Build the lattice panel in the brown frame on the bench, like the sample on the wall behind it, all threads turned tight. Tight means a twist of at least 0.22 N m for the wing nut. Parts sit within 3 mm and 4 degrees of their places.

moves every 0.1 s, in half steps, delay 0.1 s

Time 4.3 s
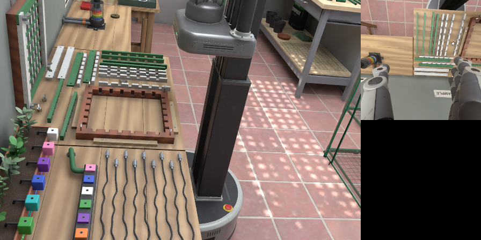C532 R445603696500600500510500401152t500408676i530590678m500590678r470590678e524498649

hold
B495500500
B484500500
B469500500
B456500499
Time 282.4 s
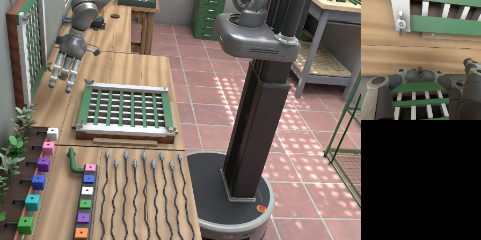C532 R412683589474596487513490401008t500482658i530608669m500513660r470609669e490573661

B456500498
B467500499
Rt500503499m500496498 B483500499
Ri500500501
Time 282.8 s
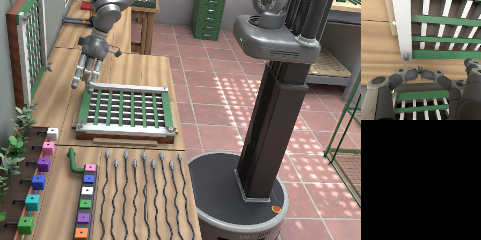C532 R430682591473595487513490401008t500482658i530609668m500513660r470609669e509573663

Ri500499501r500499500
hold
hold
hold
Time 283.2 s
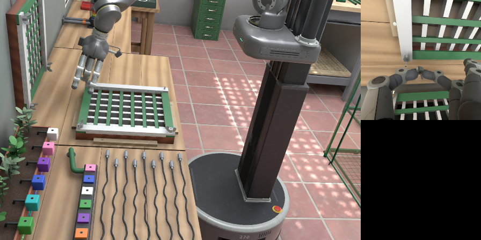C532 R429682592473596487512490401008t500482658i530608669m500513660r470608669e510573663

hold
R537500507500490500500
R579498517500480500500
R617498526500470500500e542466570
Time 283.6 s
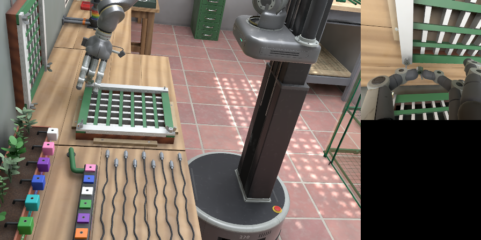C532 R435683592474596486518490402008t500482658i530608669m500513660r470608669e511572665

R643500531500460500500e555464582
R650500532499454498500e561464579
R647500531499446498500e562468571
R637500528499440498500e560472561
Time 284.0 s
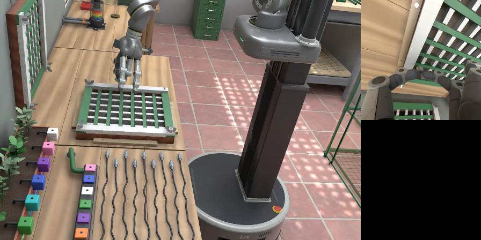C532 R466682599479595478547491412008t500482658i530608669m500513660r470608669e523563682

R629502528501440497500e554480552
R622502528501446497500e551482544
R620504527500458496500e549478539
R605510522500474496500e537486529
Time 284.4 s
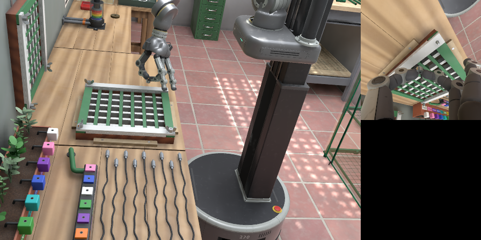C532 R494682605490595472579491440008t500482658i530608669m500513660r470608669e536557694

R574520514499488498500
R542522508
R516512502
hold
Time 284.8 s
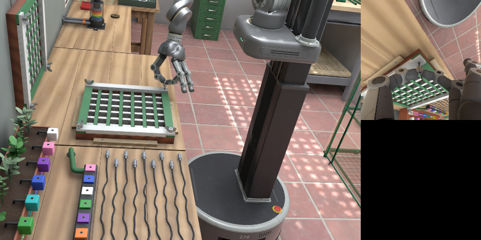C532 R509686608493595471584490447008t500482658i530608669m500513660r470608669e541556698

hold
R498506501
R497512503
R497512503
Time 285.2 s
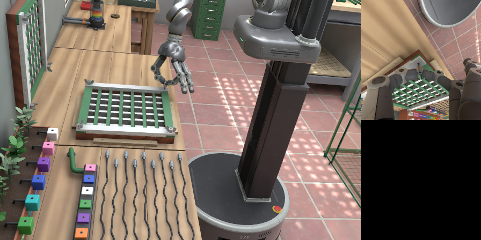C532 R508687608493596471584490447008t500482658i530608669m500513660r470608669e541557698

R498510501502500499500
R501510502
R501512502
R501514502
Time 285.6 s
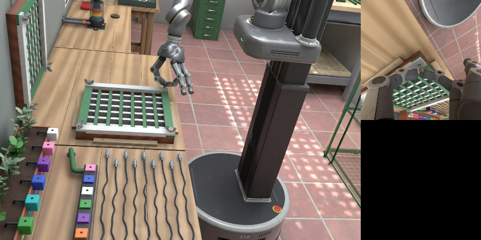C532 R508688608493596472584490447009t500482658i530608669m500515660r470608669e540558698

R499516503
hold
hold
hold
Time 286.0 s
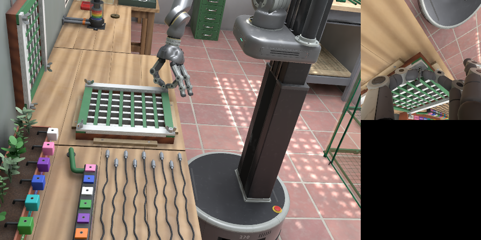C532 R508690608494596472584490447009t500482658i530608669m500514660r470608669e539559697

R501496504t500501499m500498499
R502492506502500499500t500500499m500501500
R501486502511500496500t500498500m500502500
R499480498522500491500t500497500m500503500
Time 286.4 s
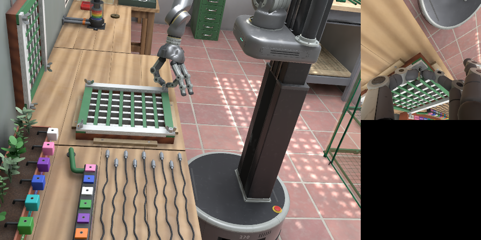C532 R508689609494596474584490446009t500482658i530608669m500514661r470608669e539558697

R499480496528502489500t500494501i500503498m500507500r500503498e458466437
R502482493528502489500t500487501i500509493m500514500r500509494
R511488483522500491500t500481504i500512491m500521504r500511492
R520496473514500492500t500481511i500512491m500522512r500512492
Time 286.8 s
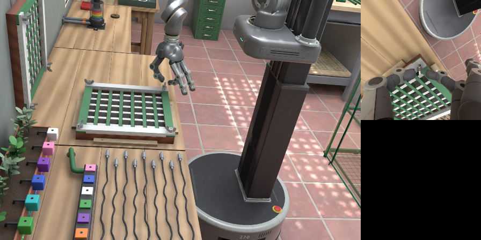C532 R509685608501600493583495444027t500474658i530613666m500524661r470613666e531551685

R520504484507500495500t500485511r500508494
R518510502i500505496r500505496
R530510516499504498500r500502498
R541504516500510500500t500498502
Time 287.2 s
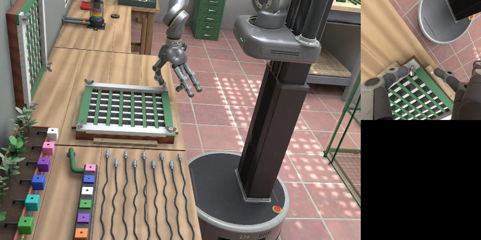C532 R514686606504600497582495444063t500457669i530623658m500543672r470623658e527550678

R545500495500512500500t500498501r500501499e504502505
R542500469500512500500t500500499e487512490
R520502452500512500500e472516472
R494500445500512500500t500501499e467520465
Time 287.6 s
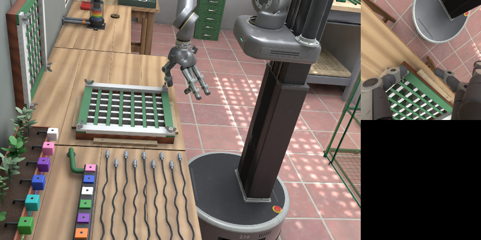C532 R522687603504600497577495436065t500454671i530624657m500543673r470624657e527550679

R469500454499512498500
R451500472499512498500
R447500501500512500500
R453500527500510500500
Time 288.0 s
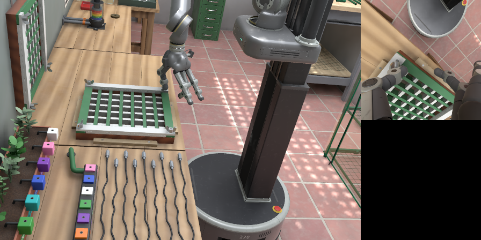C532 R515687595504600497570495429065t500455670i530624657m500543673r470624657e521554673

R474500544498510501500e523500536
R500500549499512503500e528496540
R528500539501512502500e525492531
R544502519500512500500t500499500
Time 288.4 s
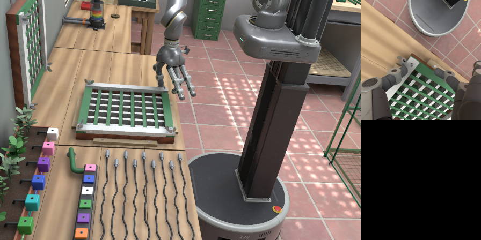C532 R511687605503600496564495423064t500455670i530624657m500543673r470624657e525553679

R546502491500512500500
R538500466500512500500
R515500449502512499500
R492500445502512499500
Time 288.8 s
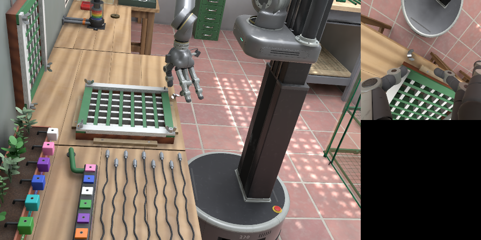C532 R520687601503600496556495418065t500455670i530624657m500543673r470624657e526553679

R464500458500512500500e475522475
R448500477498512501500
R446500506497512499500
R454500531500510500500
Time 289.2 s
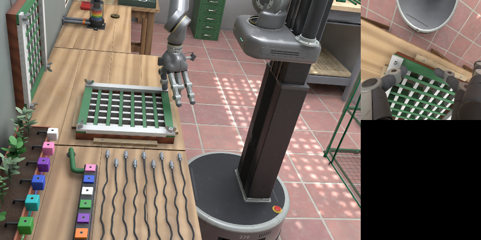C532 R512687593503600496548495413065t500455670i530624657m500543673r470624657e520557673

R478500547500512500500
R504500550500512500500e528496540
R529500536501512502500
R544500515500512500500
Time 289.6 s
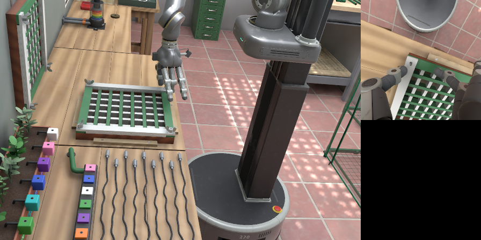C532 R509687603503600495540495408065t500455670i530624657m500543673r470624657e525556680

R545500489500512500500
R536500465500512500500
R511500451500512500500
R486500447500512500500e469522465
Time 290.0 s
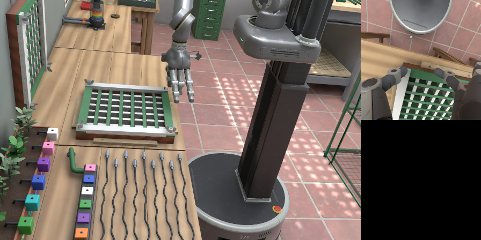C532 R517687599502600495531495405065t500455670i530624657m500543673r470624657e525556680

R461502461500510500500e475522475
R448502482500510500500e487516488
R448500509500512500500
R455498534500512500500
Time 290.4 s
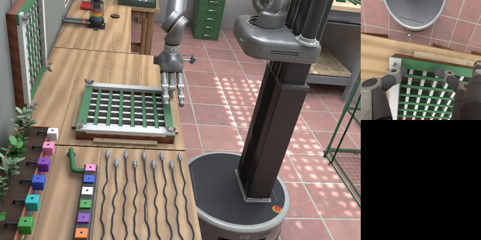C532 R508688592501600495523495403065t500455670i530624657m500543673r470624657e519560674

R480498548498512501500
R507500551498512501500
R531500535500512500500e525494531
R544500515500512500500e515496518
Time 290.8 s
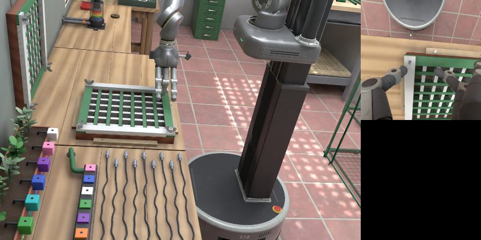C532 R506687602501600495513494401065t500455670i530624657m500543673r470624657e524558681

R544502487500512500500e497504497
R533502464502512499500e479512478
R508500450502512499500e469516465
R482500449500512500500e469518463
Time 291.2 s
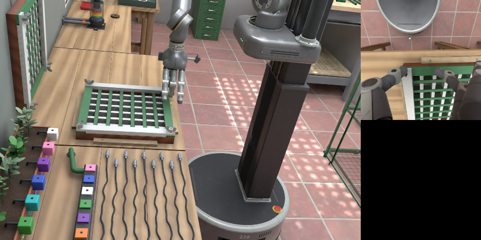C532 R514688598501600495504495400065t500455670i530624657m500543673r470624657e524559681

R460500464500512500500e477516474
R447500486500510500500
R448500516500510500500
R459500537498512501500
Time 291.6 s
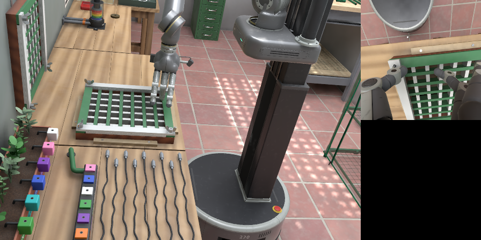C532 R505688592500600495495495400065t500455670i530624657m500543673r470624657e519562675

R483500551498512501500
R509500552500512500500e528496540
R530500529500512500500
R542500508500512500500
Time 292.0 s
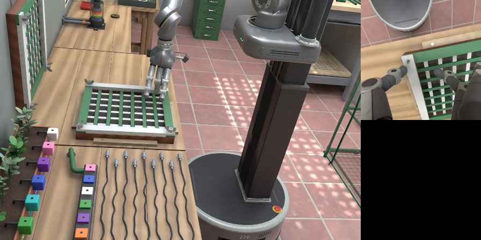C532 R503688602500600495485495401065t500455670i530624657m500543673r470624657e524561683

R527500498
R508500499
hold
R500500500
